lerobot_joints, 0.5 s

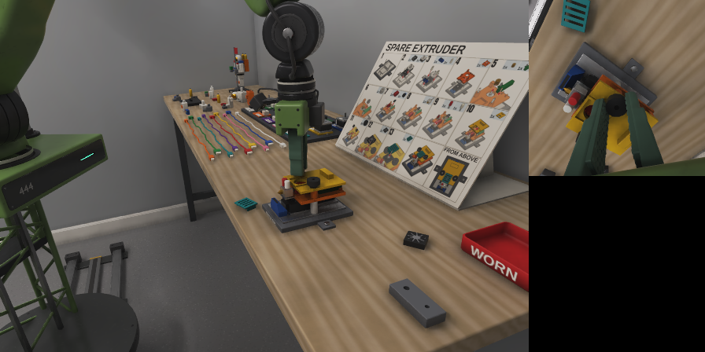R joints 3 38 114 0 28 3, 774 -40 67, 0 0 -100, 12 99 0, 21. Torso joints 597. Base. Camera 846 -644 317, -21 90 -38, 98 20 -7
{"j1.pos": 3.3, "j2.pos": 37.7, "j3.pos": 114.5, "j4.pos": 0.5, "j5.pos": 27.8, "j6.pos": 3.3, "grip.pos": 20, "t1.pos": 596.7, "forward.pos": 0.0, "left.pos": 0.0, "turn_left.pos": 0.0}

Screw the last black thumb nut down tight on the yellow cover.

{"j1.pos": 3.3, "j2.pos": 37.8, "j3.pos": 114.4, "j4.pos": 0.6, "j5.pos": 28.0, "j6.pos": 49.6, "grip.pos": 12, "t1.pos": 596.7, "forward.pos": 0.0, "left.pos": 0.0, "turn_left.pos": 0.0}
